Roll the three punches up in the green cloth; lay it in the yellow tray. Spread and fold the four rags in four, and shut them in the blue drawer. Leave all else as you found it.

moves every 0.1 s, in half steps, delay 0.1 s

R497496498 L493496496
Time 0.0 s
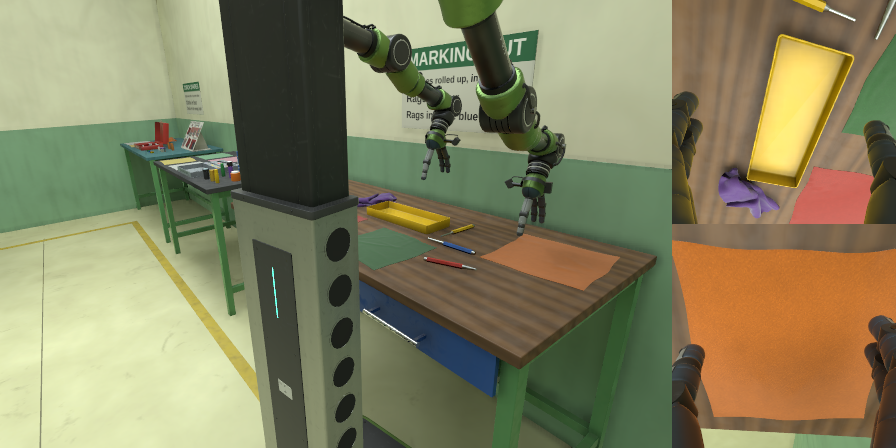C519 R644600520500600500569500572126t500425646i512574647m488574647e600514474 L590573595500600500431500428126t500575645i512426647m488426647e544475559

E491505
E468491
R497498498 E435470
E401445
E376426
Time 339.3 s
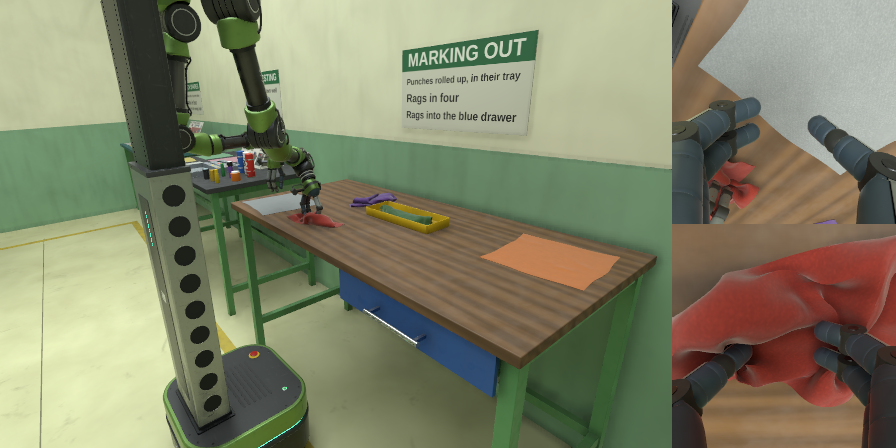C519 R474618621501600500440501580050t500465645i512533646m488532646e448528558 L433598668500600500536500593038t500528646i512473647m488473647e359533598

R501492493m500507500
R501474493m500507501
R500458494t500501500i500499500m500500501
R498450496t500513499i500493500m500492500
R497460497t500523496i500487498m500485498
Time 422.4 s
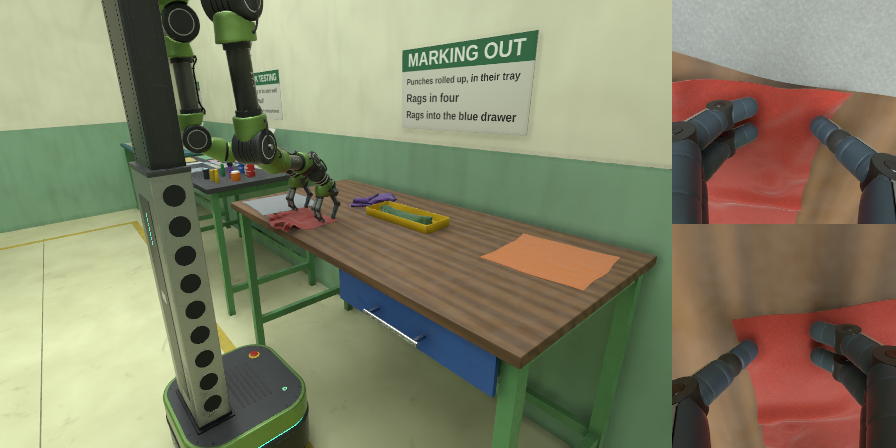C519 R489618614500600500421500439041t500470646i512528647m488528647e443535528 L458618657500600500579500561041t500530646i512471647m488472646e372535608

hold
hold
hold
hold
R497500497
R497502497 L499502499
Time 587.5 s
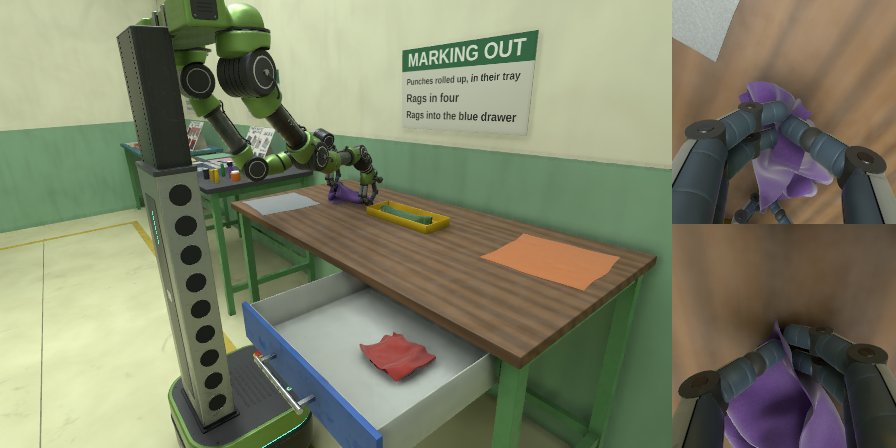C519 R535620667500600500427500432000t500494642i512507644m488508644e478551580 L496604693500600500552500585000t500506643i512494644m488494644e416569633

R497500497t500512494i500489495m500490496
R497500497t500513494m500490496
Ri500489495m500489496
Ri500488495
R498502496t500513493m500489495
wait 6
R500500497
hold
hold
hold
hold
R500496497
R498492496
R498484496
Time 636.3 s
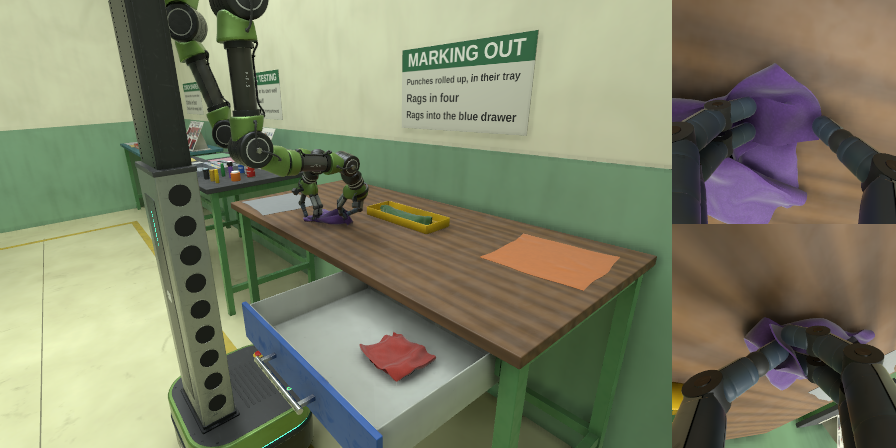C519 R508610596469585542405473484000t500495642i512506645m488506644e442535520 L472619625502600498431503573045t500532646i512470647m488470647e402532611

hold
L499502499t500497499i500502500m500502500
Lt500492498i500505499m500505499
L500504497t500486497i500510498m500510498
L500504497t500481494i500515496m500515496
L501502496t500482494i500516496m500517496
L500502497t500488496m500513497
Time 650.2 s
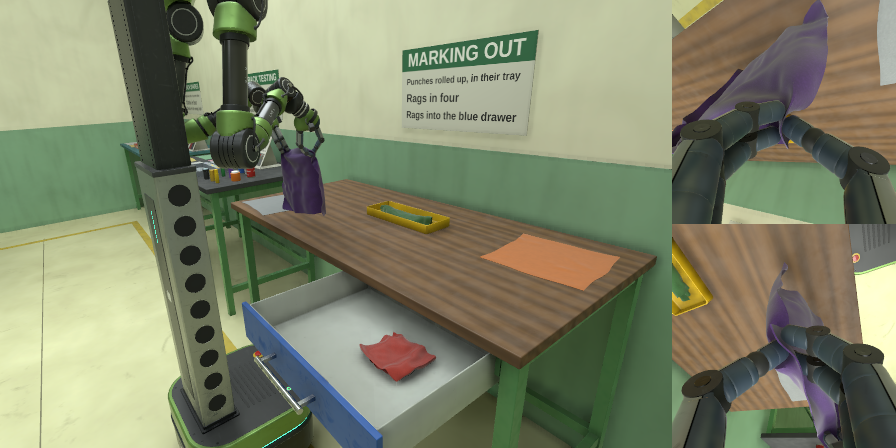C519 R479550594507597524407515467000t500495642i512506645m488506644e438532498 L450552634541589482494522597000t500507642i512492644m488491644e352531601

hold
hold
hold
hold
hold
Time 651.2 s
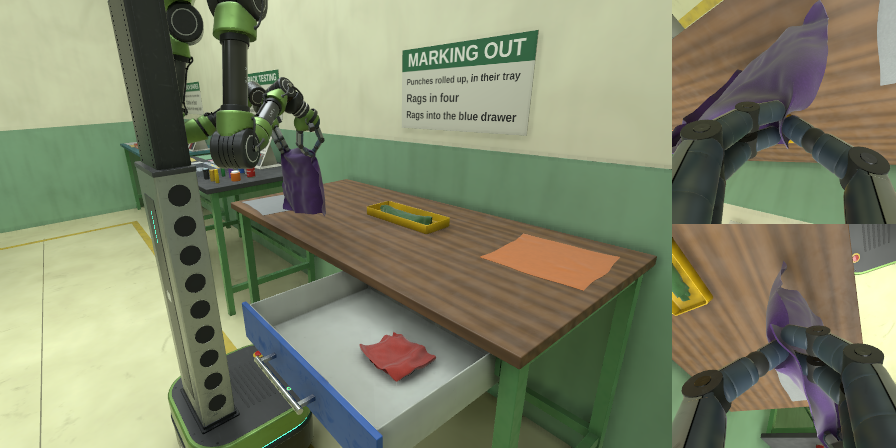C519 R479550594507597524407515467000t500495642i512506645m488506644e438532498 L450552634541589482494522597000t500507642i512492644m488491644e352531601

hold
hold
R499502499 L499502499
R497512497 L496510499
R497524497 L493524496
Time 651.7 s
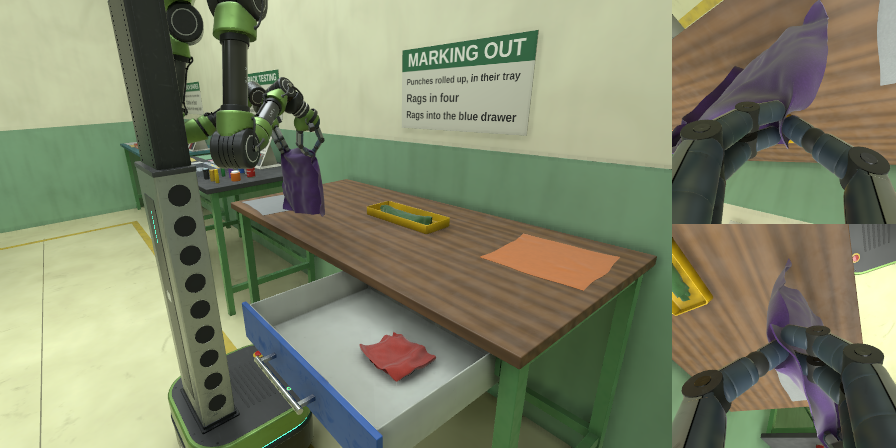C519 R479550594507597524407515467000t500495642i512506645m488506644e438532497 L450552634541589482494522597000t500507642i512492644m488491644e352531601

R499542499 L491540498
R501556501 L491554498
R512562508497500500500 L503560505501500501500
R522564514 L518560513502498504500
R531562522496500502500 L529560521503498505500
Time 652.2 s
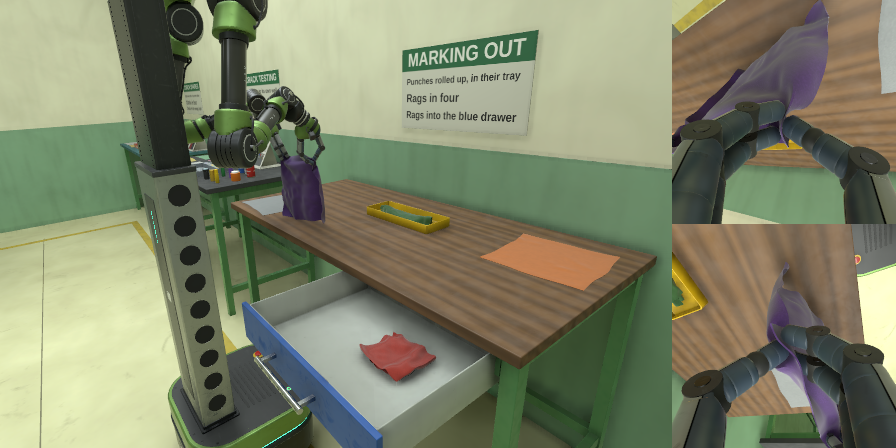C519 R480560594507597523407514467000t500495642i512506645m488506644e437531496 L449561634541590482494522597000t500507642i512492644m488491644e349530600

R538560526 L538558526502498507500
R540558528496500502500 L540558528502498507500
R541558529 L541556529503498508500
R540556528494500500500 L540556528503498508500
R541556529494500500500 L541554529505498510500
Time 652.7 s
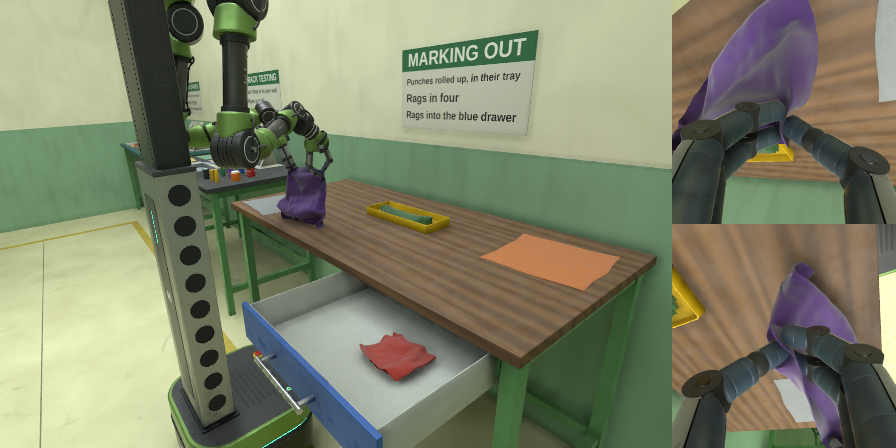C519 R488572600506598520407512466000t500495642i512506645m488506644e437533504 L457573639536592484492520598000t500507642i512492644m488491644e358533603

R541556529494500500500 L541554529505498510500
R541556529494502500500 L541554529505498510500
R541556529494502500500 L541554529505498510500
R541554529493502502500 L541554529505498510500
R540554530 L543554527505498510500
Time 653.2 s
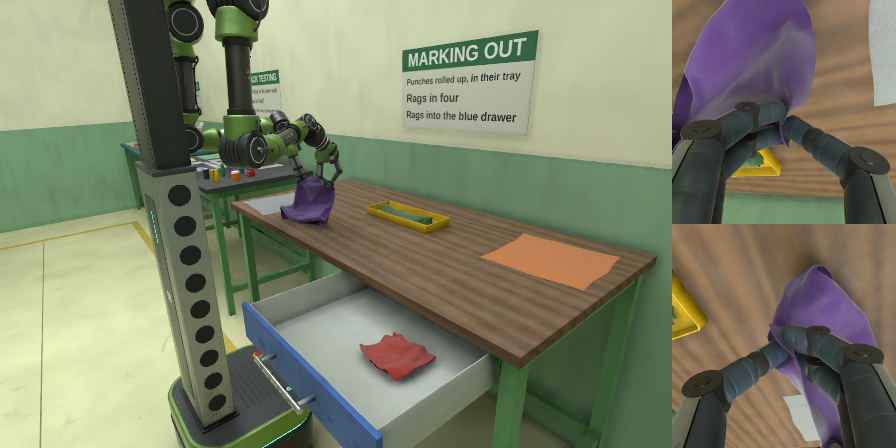C519 R496583606505599516406510466000t500495642i512506645m488506644e441535513 L465584645530594487489517598000t500507642i512492644m488491644e370535607

R541554529495500503500 L543554527505498512500
R540556528493500502500 L541554529505498512500
R540556528493500502500 L540554528505500512500
R538556529493500502500 L540554528505500512500
R538556529493500502500 L540554528506498514500
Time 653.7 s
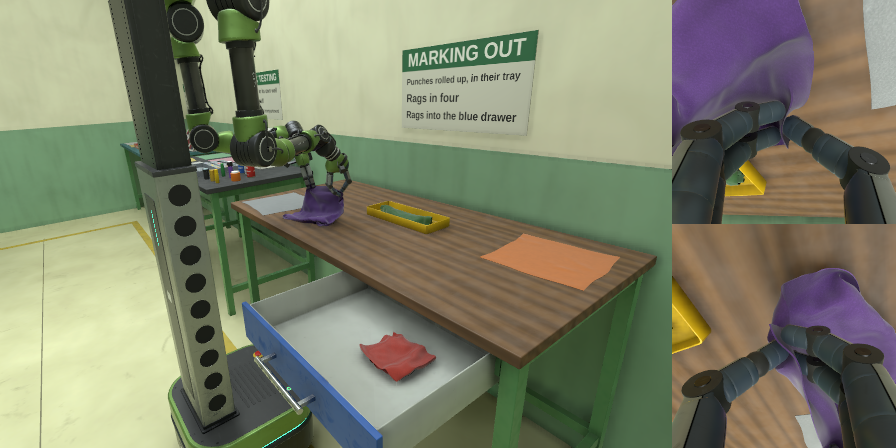C519 R504595612503599511406507466000t500495642i512506645m488506644e446535524 L473596651522597490487513598000t500507642i512492644m488491644e383535612

R538556529493500502500 L540554528506498514500
R540556528493500502500 L540554528506498514500
R540558528493500502500 L538556526506500514500
R538558526490500502500 L538558526507500517500
R534560525490500502500 L537558525507500517500
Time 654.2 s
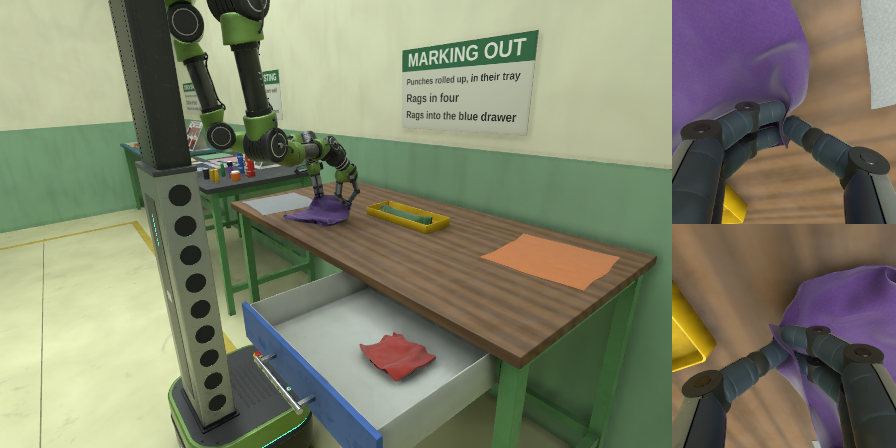C519 R512607618502600506406504466000t500495642i512506645m488506644e453534536 L481607657513599493485508599000t500507642i512492644m488491644e398533617

R532560524490500502500 L534558522507498517500
R525552517493502502500 L528550517506500514500
R519542512 L518540510505500510500
R509526505497500500500 L509524505503500505500
L501512501
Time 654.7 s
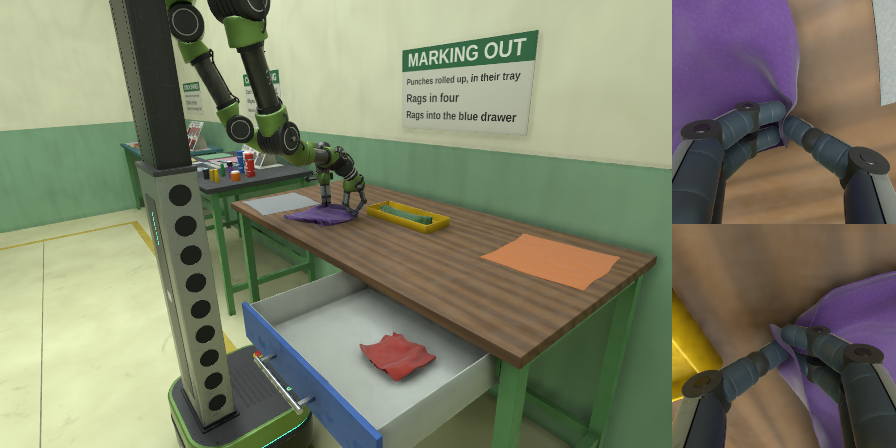C519 R518617622500600500406500466000t500495642i512506645m488506644e459531546 L487618661503600497484503599000t500507642i512492644m488491644e412528621

hold
hold
hold
hold
R500500500t500511495i500489496m500490496 Lt500487494
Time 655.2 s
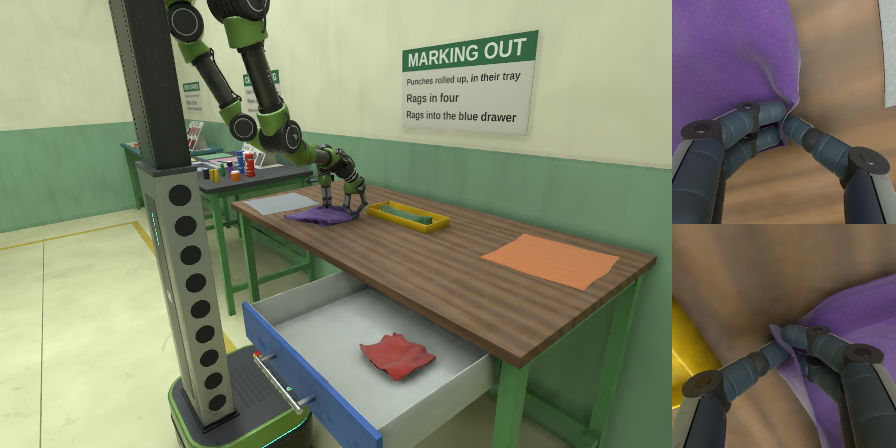C519 R518618622500600500406500466000t500495642i512506645m488506644e460530547 L487619661502600497484503599000t500507642i512492644m488491644e413528621

R501500499t500510495i500491496m500492496 L499498501i500510496m500511496
R501500499t500506498i500494498m500495498 L497498503t500492497i500506498m500507498
R503500500t500496501i500503500m500503500 Lt500503501i500497501m500499500
R503498500t500490504i500508502m500508502 L497498503t500510503i500492502m500494501
R503498500t500489504i500509502m500509502 L497498503t500512504i500490503m500492502
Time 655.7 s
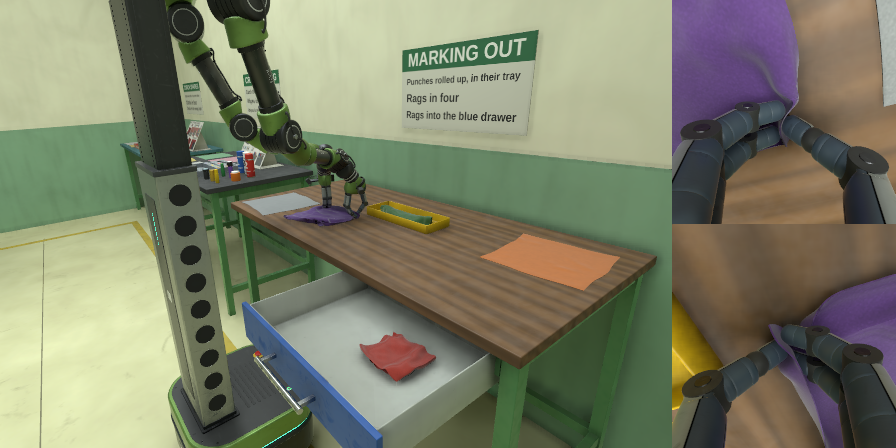C519 R518619622500600500406500466000t500493642i512508645m488508645e460530548 L487619662502600497484503599000t500508642i512491645m488490645e413528621

R503498500t500488503i500510502m500510502 L499498504t500512503i500489502m500490502
R504498501t500494501i500505501m500505501 L497498506t500506501i500494501m500494501
R507498501t500496500i500505500m500505500 L496496510t500504500i500496500m500495500
R510498504 L495496517
R514498505m500502500 L494496527
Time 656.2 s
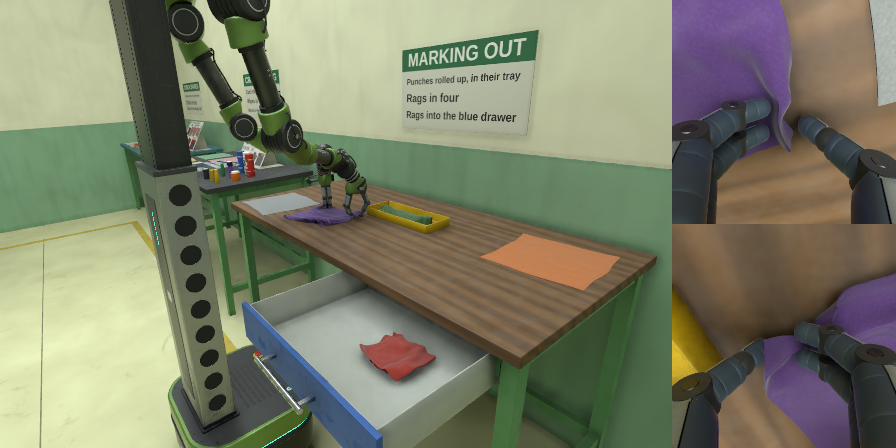C519 R520619622500600500406500466019t500481646i512518647m488518647e461530548 L487618663502600497484503599024t500521646i512480647m488480647e413528622

R516496506i500501500 L493496534i500499500
R514490502 L492490533
R508482500 L490482529
R497466492 L488466516
R485452487 L487454502
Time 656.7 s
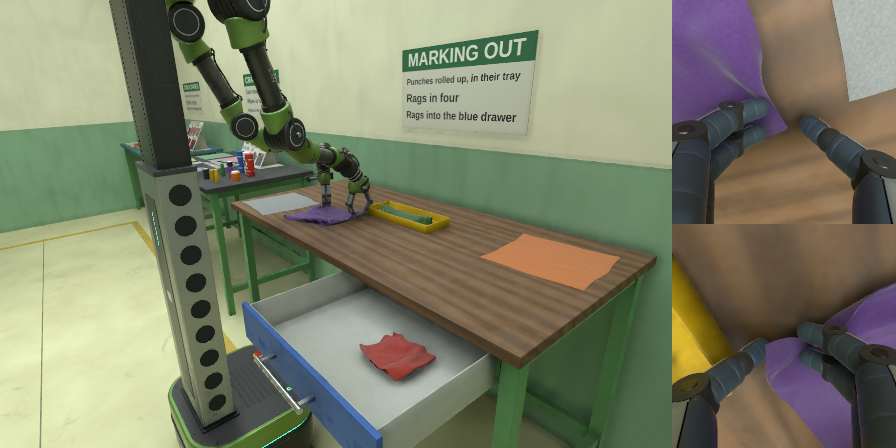C519 R522617623500600500406500466022t500480646i512519647m488519647e462530549 L486617670502600497484503599026t500522646i512479647m488479646e412528624

R478446483 L488448495
R478448483 L488452492
R484464488 L493466493
hold
R496492499
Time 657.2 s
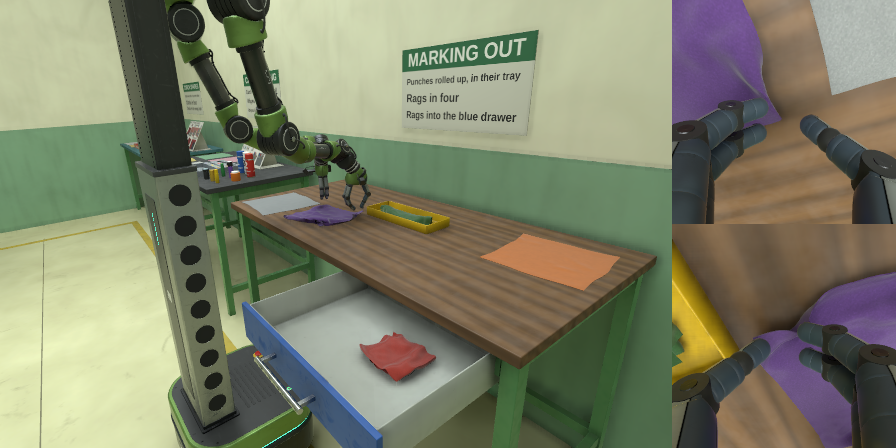C519 R519608621501600500406500466022t500480646i512519647m488519647e458532543 L484608669502600498484503599026t500522646i512479647m488479646e408530622

hold
hold
hold
hold
hold
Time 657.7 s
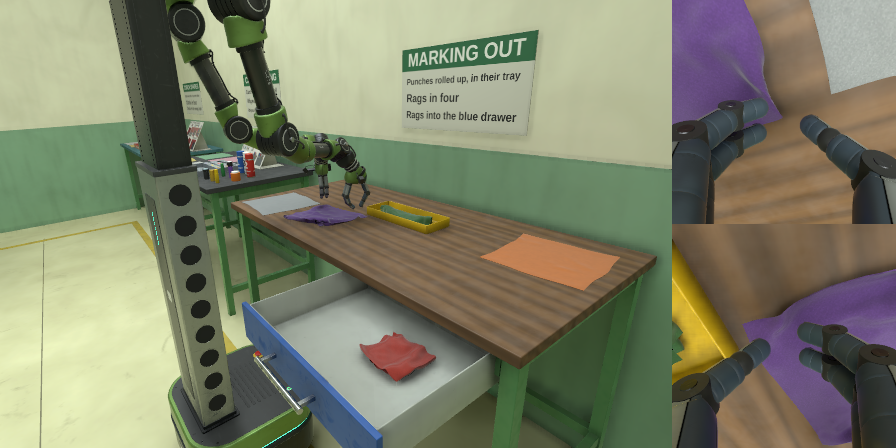C519 R519608621500600500406500466022t500480646i512519647m488519647e458532543 L484608669502600497484503599026t500522646i512479647m488479646e408530622

L499498499
L499498499
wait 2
R487498491 L501500496501508501500t500499500i500501500m500501500
R472498483t500501500i500499500m500499500 L504502493501516501500t500497500i500503500m500503500
R452498473 L507506490501526501500t500496499i500503499m500502500
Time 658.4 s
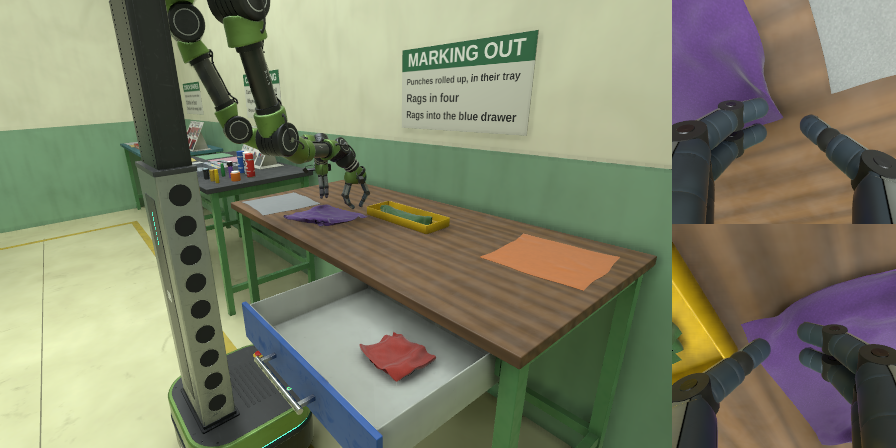C519 R518608620500600500406500466021t500480646i512519647m488519647e457532542 L484608669501600498487502599024t500521646i512480647m488480646e407530622

R434498465 L511508488503536500500t500497500i500504500m500503500
R424498459i500499500m500499500 L513510485503542500500t500496499i500503499m500502499
R418498456t500501500 L516512485503544500500t500492497i500507498m500506498
R418498456t500504498i500497499m500497499 L516512485503544500500t500499500i500501500m500502500
R420498458t500502500i500498500m500498500 L515514486503544500500t500496498i500504499m500503499
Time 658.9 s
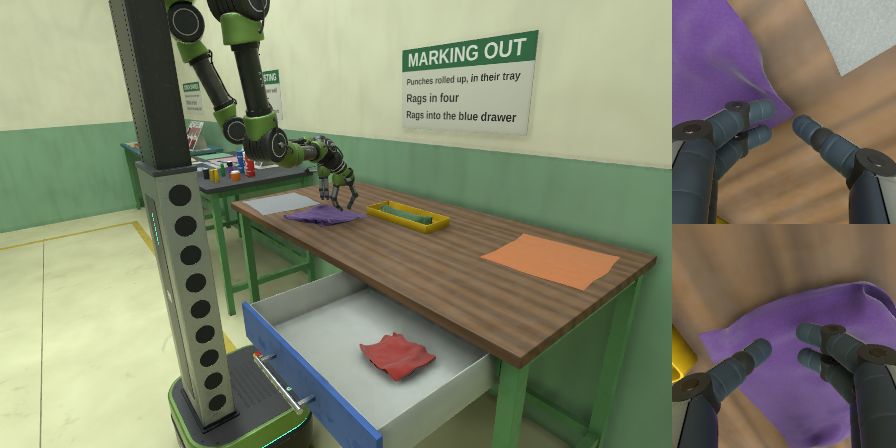C519 R504607612501600500406501466018t500482645i512518647m488518646e449535530 L487610666500600499514501599011t500514644i512486645m488485645e406530620

R421498459t500503499i500498499m500498499 L513514488503544500500t500501502i500501501m500500501
R423500460t500505499i500496499m500496499 L511516488501540501500t500499501i500502501m500503501
R427506464t500499500i500500501m500500501 L508518491500528500500t500500502
R433510467t500498501i500501501m500501501 L505522494500516500500t500499500i500501500m500501500
R439514469 L503526497t500491496i500508497m500506497
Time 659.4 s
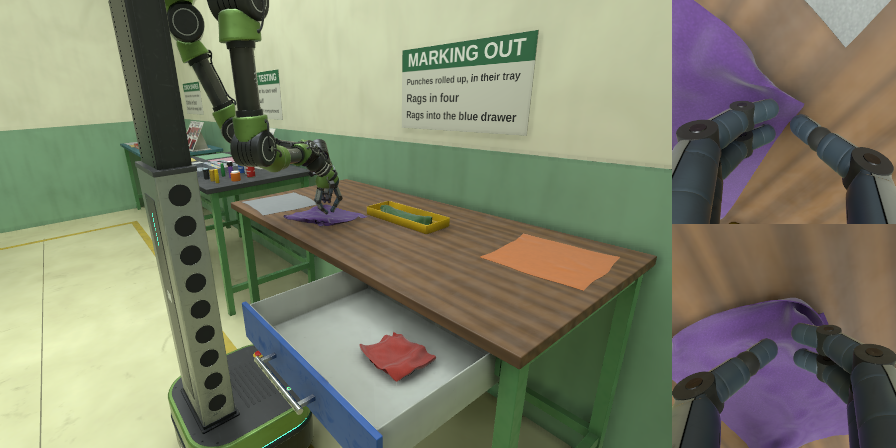C519 R489608605501600500406501466014t500484645i512516647m488516647e443535519 L489614664500600500537500593009t500514645i512487647m488487646e406530620

R443516471 L500526497t500499500i500501500m500501500
R452514476 L499524499t500501501
R461512481 L499518499
R475506489
R487504494500502500500 L499506499i500499500
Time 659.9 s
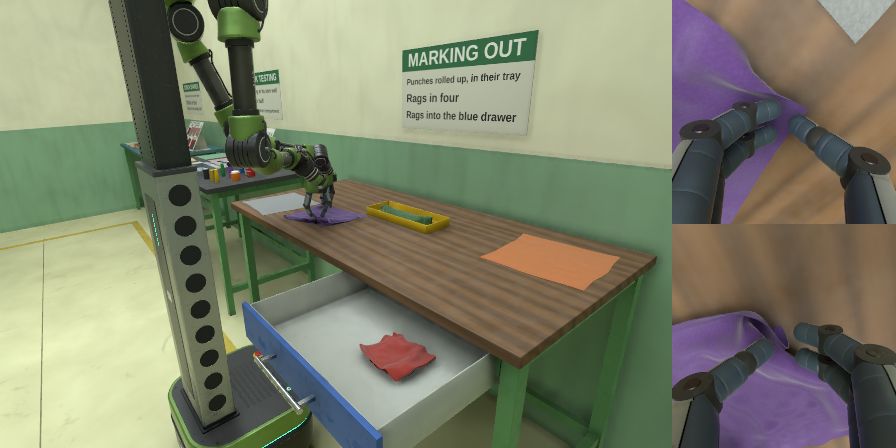C519 R480611600501600500406500466016t500483646i512516647m488516647e442535513 L490619664500600500538500592007t500512645i512489646m488488646e408530621

R494500497 Lt500501500
Li500498500
Li500498501
hold
Li500498501
R497506503497500506500
R495514506495500509500 Li500497501
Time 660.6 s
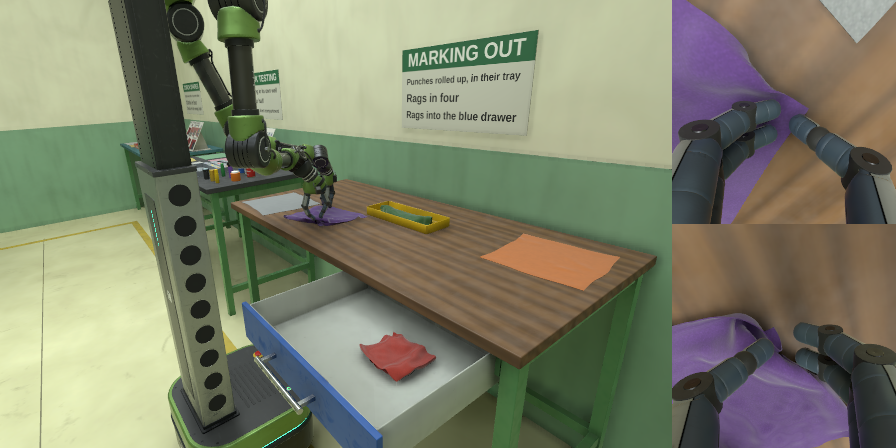C519 R480611600500600500406500467016t500483646i512516647m488516647e442535513 L490619664500600500538500593007t500513645i512489646m488488646e408530621

R493524510491500513500
R493530510489500515500
R495530509 Lt500501501
R495528503
R496522502
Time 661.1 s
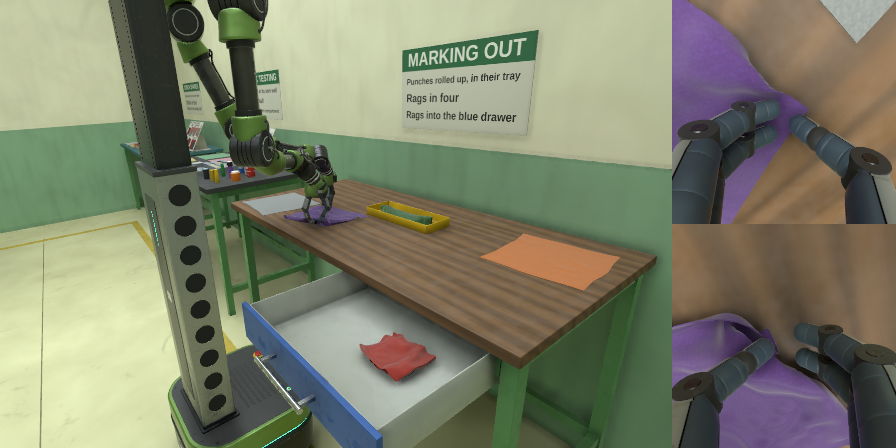C519 R479617602492600494406491467016t500483646i512516647m488516647e444535519 L490619664500600500538500593008t500513646i512488646m488488646e408530621

R497518500 Lm500500501
R499510499
Lt500502500
Rt500499500
R499504499499500501500 Li500497502
hold
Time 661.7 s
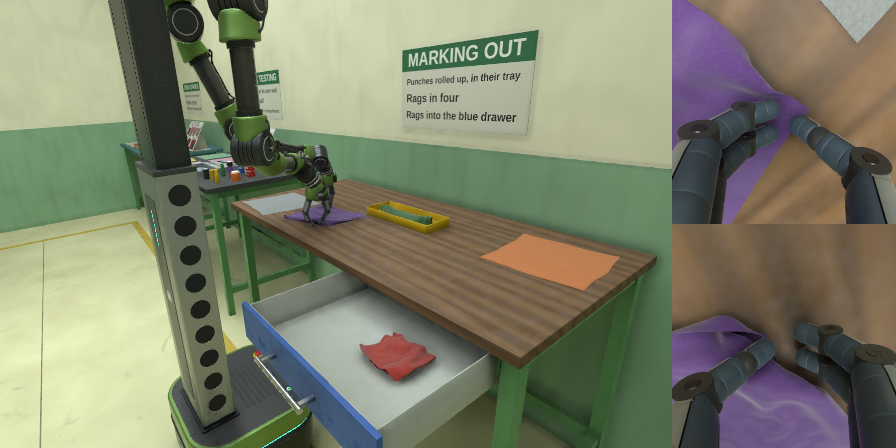C519 R478618602492600494406491467015t500484645i512516647m488516647e444535520 L490619664500600500538500593008t500514645i512488646m488488647e408529621

Rt500498501
R497502497
Rt500497501 Li500497501m500500499
hold
Rt500497501 Lt500500501
Lt500499500
R497502492
R494502486t500497502
R490504478t500497502
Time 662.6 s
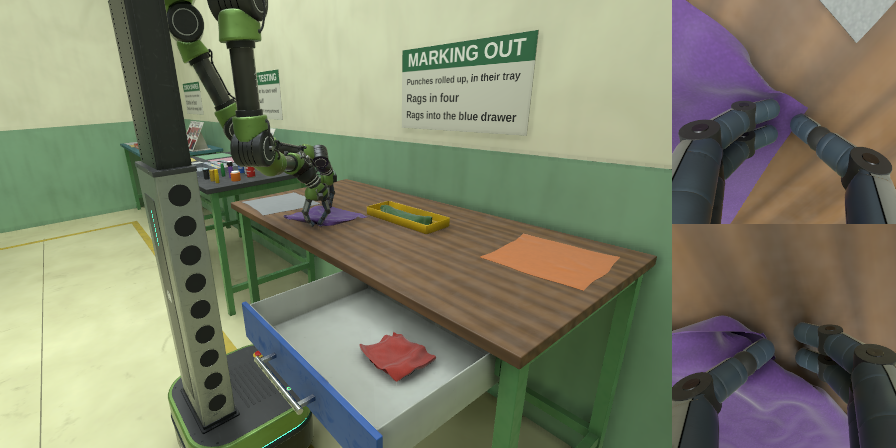C519 R478618602492599494406490467016t500483645i512516647m488516647e444535520 L490619664500600500538500593008t500514646i512488647m488488646e408529621

R487504470
R487504464
R487504461
R485504460 Li500497500
R488504460t500499500
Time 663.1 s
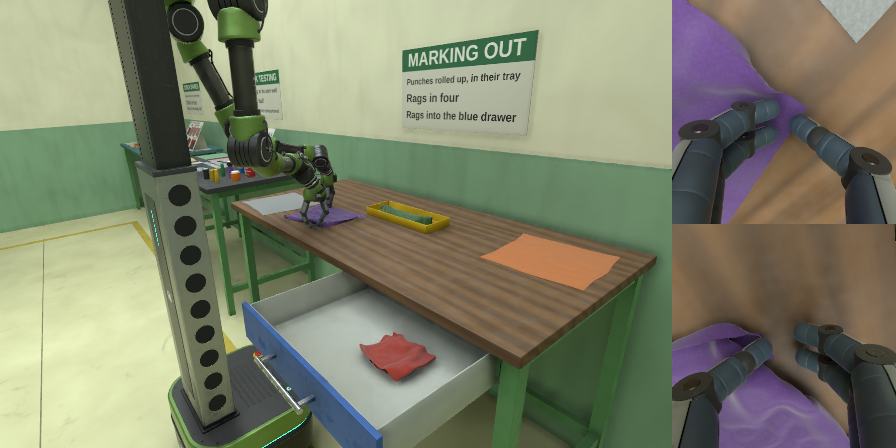C519 R477618597492600494406491467017t500482646i512516647m488516647e442535514 L490619664500600500538500593008t500513646i512488647m488488646e408529621

R489506458
R491504459
R494504459 Li500498501
R494504459 Lm500499501
R496504459
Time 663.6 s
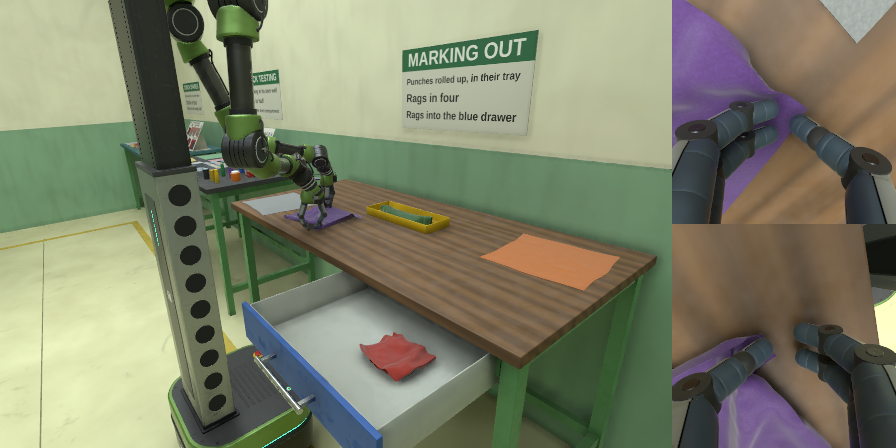C519 R475618589492600494406490467017t500482646i512516647m488516647e440534507 L490619664500600500538500593009t500513646i512487646m488488646e408530621

R496504459
R497504465t500499501 Li500499501
R497504470
R496504480
R496504486 Li500499501
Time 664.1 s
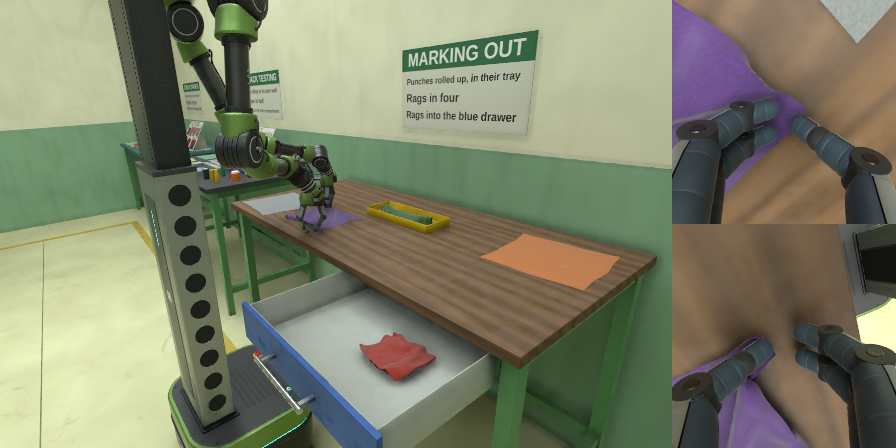C519 R475618583492600494406490467016t500483646i512516647m488516647e439533503 L490619664500600500538500593009t500513645i512487647m488488647e408529621

Rt500499500
hold
Li500499501
Rt500500501 Lm500501500
R498502496500500500500t500499500i500501500m500501500 L499500499t500502500i500498501m500499500
R497494495501500496500 L499492499
R498484496504500493500t500497500i500502500m500502500 L497482497t500504500i500495501m500496500
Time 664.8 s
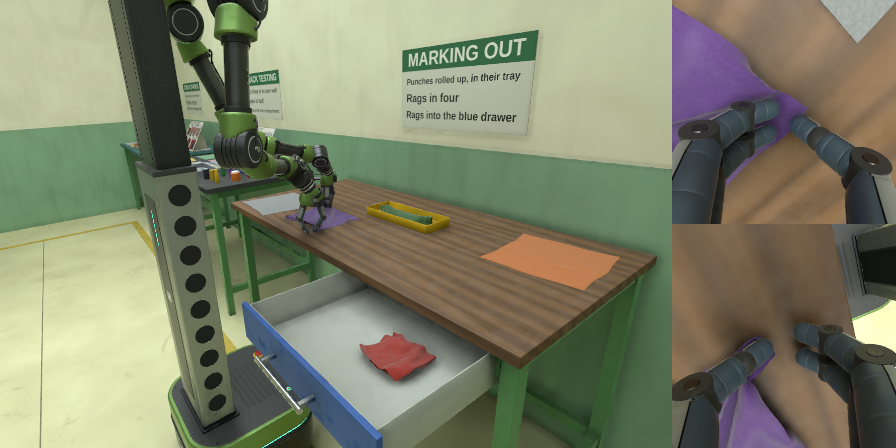C519 R475618582492600494406491467017t500482645i512517647m488517647e438533502 L490619664500600500538500593010t500514645i512487647m488487647e408530621

R504472501508500488500 L490470493i500495500
R510464509509500487500t500499500i500500499m500500499 L481462485t500502500m500498500
R527466521508500488500t500501500i500499500m500499500 L462464471i500500499
R542472535t500503500i500498500m500498500 L445470456
R556478545t500504499i500497500m500498500 L430476446
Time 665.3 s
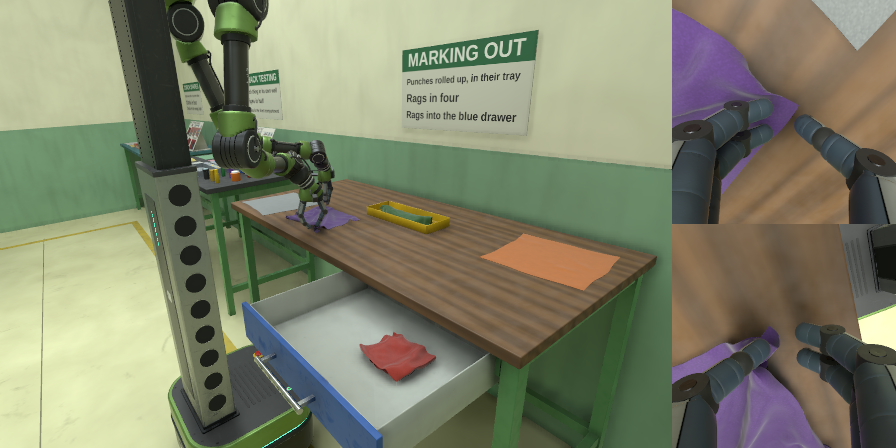C519 R478613585499600499406499466019t500481646i512517647m488517647e438532500 L485613660500600500538500593016t500517646i512483647m488484647e400532617

R562482550t500503500m500497500 L424480440
R565482553t500503499i500497499m500497499 L423482439
R565484553t500507497i500494498m500494498 L422482438500502500500
R565486553t500501500i500499500m500499500 L422484438500504500500
R564490552t500505498i500496499m500496499 L421488435500506500500
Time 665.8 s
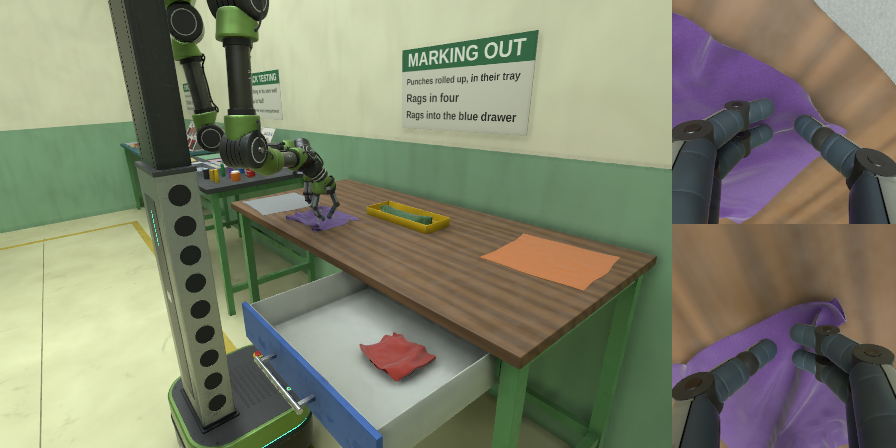C519 R491610596500600499406499466007t500488644i512512645m488512645e441535513 L470609648500600500539500592016t500517646i512484647m488484647e382535611

R567498554t500498502i500501501m500501501 L424496432500512500500
R568506556t500501500i500499500m500499500 L425502430500516500500
R570512557t500498502i500501501m500501501 L430508429499520501500
R570514557t500501500i500499500m500499500 L430510429499522501500
R570514557t500498501i500501501m500501501 L430512429499524501500
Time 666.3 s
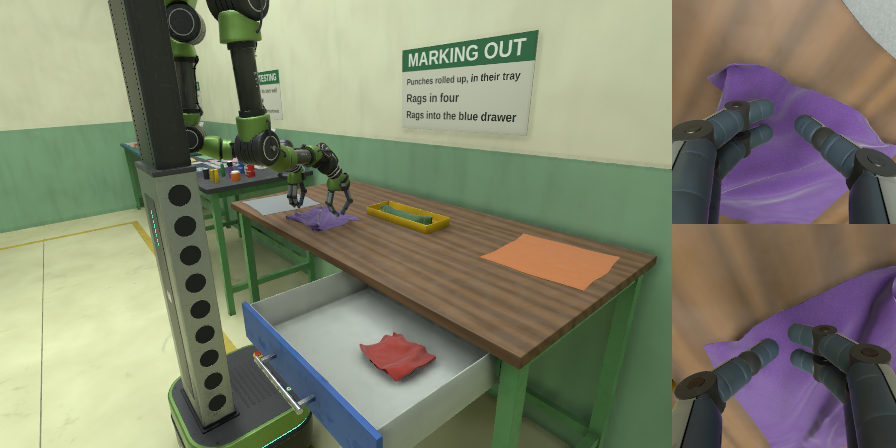C519 R505611607500600499406499466008t500487645i512512646m488512646e448535528 L456609635500600500548500588016t500517646i512484647m488484647e364534608

R567514557t500502499i500498499m500498499 L431512430500524500500
R558512549t500500501i500500501m500500501 L439510440500522500500
R546508539 L452508452499516499500
R530504524 L469504469499510499500
L483502482
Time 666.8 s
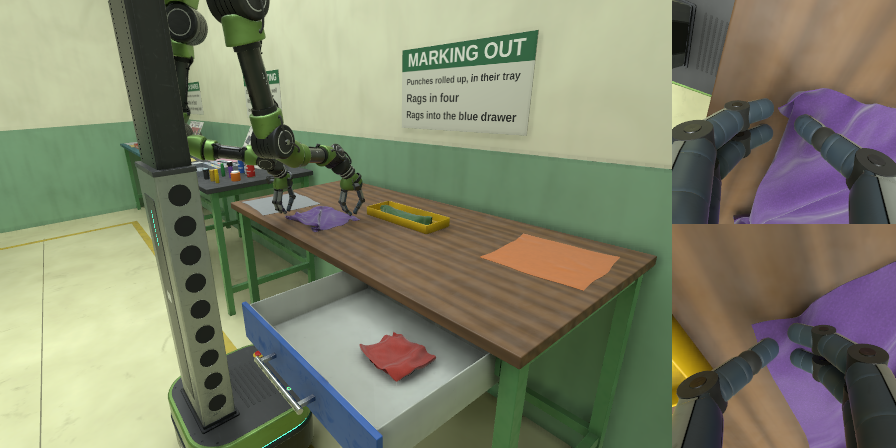C519 R516613617500600499406500466008t500487646i512512647m488512647e456533541 L446611623500600501559500580016t500517646i512484647m488484647e352532611

hold
hold
hold
hold
R497500500500498500500t500498500i500502500m500502500 L510498507500504500500t500501500i500499500m500498500
R496498499500494500500t500497500i500503500m500503500 L522496517500506500500t500504500i500497500m500496500
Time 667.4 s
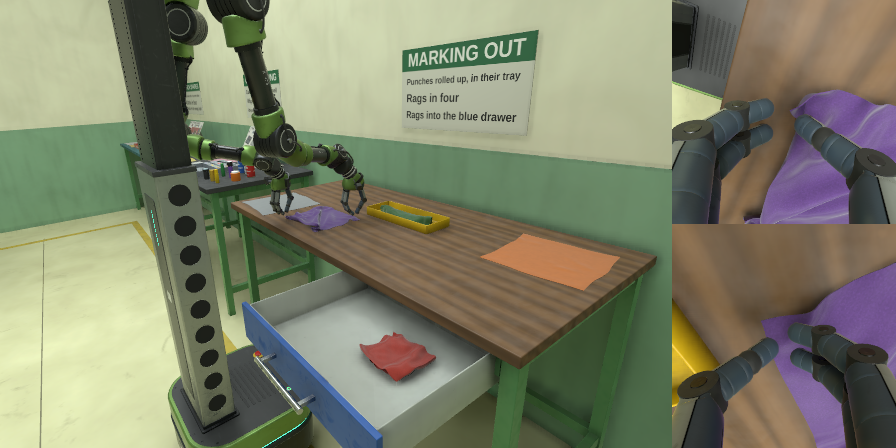C519 R516613617500600499406500466008t500487646i512512647m488512647e456532541 L445611623500600500560500580017t500517646i512483647m488484647e351531611

R494498497500490500500t500495500i500505500m500505500 L540494533500510500500i500496500
R493496496500488500500t500498500i500503500m500503500 L552492547500512500500m500497500
R490496496501486501500t500495500i500506500m500506500 L562492553500514500500t500504500i500496500m500496500
R490494496501484501500t500497500i500503500m500503500 L567490557500516500500
R490494496500484500500t500493499i500507499m500506499 L567492557501516501500t500505500i500495500m500495500
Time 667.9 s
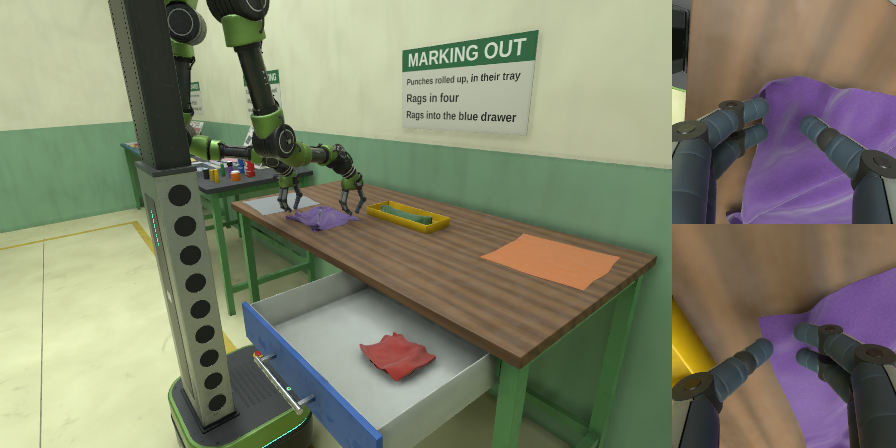C519 R515613617500600499409500459020t500481646i512518647m488518647e455533539 L455610631500600499567501575027t500523646i512478647m488478647e360533608

R490496496500484500500t500498500i500502500m500502500 L566492559503516500500t500503500i500497500
R490496496500484500500t500494500i500506500m500506500 L567498557501514499500t500504500i500496500m500496500
R490498496500486500500t500497500i500504500m500504500 L568504556501514499500t500503500i500497500m500497500
R490500496500486500500t500494500i500506500m500506500 L570508554500514500500t500503500i500497500m500497500
R490502496500486500500t500497500i500503500m500503500 L571510553500514500500t500503500i500497500m500497500
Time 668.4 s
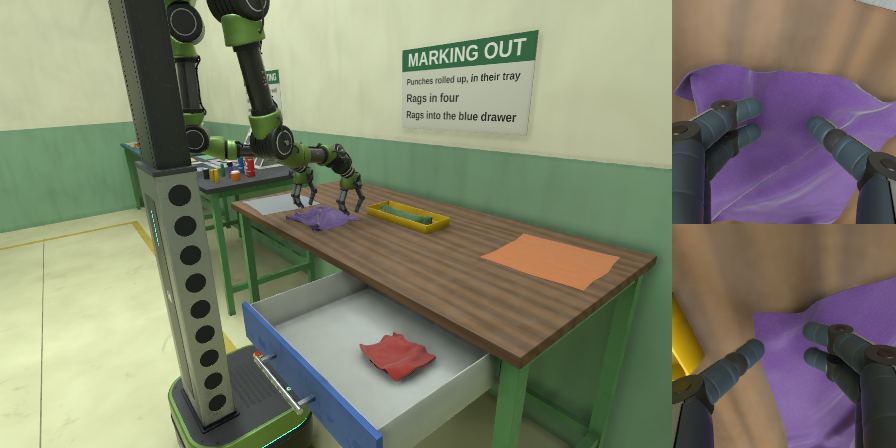C519 R513613617500600499414499449033t500474646i512525647m488524647e454533537 L468610643500600500574500567038t500528646i512473647m488473647e374535609

R490502496501486499500t500496500i500504500m500505500 L571510553500514500500i500497500
R490500496501486499500t500497500i500503500 L569510551501514499500t500502500m500497500
R493500496500488500500t500497500i500504500 L559510545501512499500
R494498497500490500500m500502500 L547508534501510499500
R494500497 L529504521
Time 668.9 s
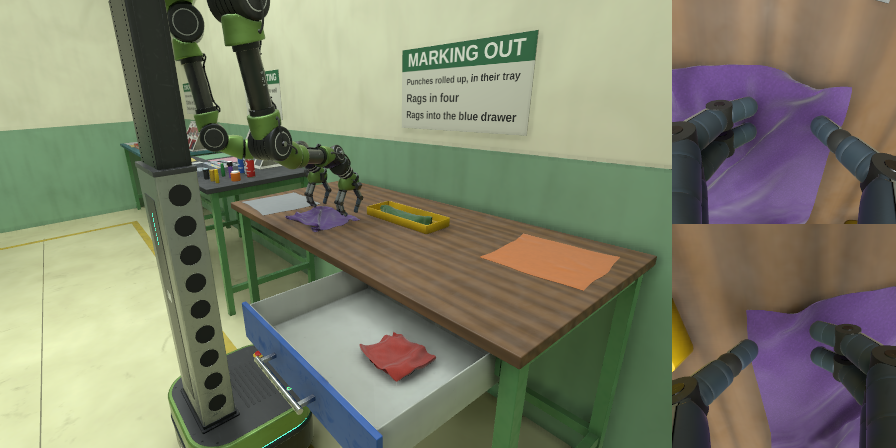C519 R512613616500600499419500442042t500470646i512530647m488529647e453534536 L481613653499600500580500560043t500531646i512471647m488470647e389534614

hold
hold
hold
R499498499
hold
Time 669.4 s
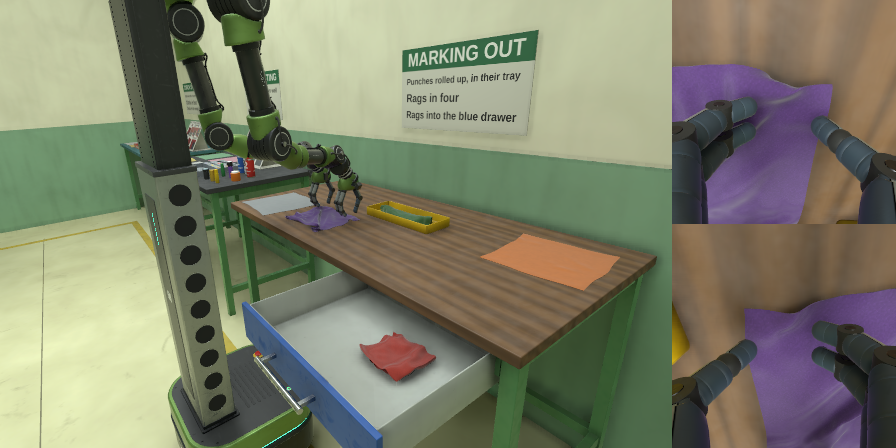C519 R511613616500600499419500441043t500469646i512530647m488530647e453534535 L483613654500600500580500559043t500531646i512471647m488470647e391534615

R499500499 L500500500
R496508496501500501500 L499506501
R495516493 L499514504
R494524492 L497522503
R495526493 L497526503
R496522496 L499524501
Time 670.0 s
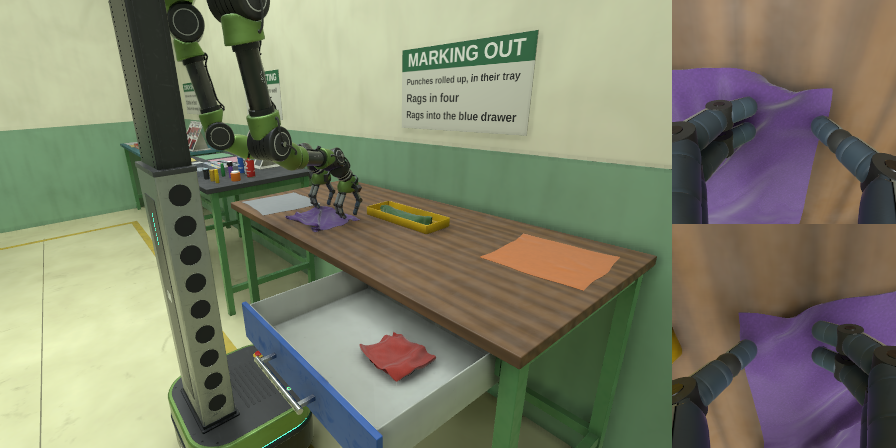C519 R511616615500600500419500441043t500469646i512530647m488530647e453534535 L483616655500600500580500559043t500531646i512471647m488470647e392534615

R497518497 L499518499
L499510499
hold
hold
hold
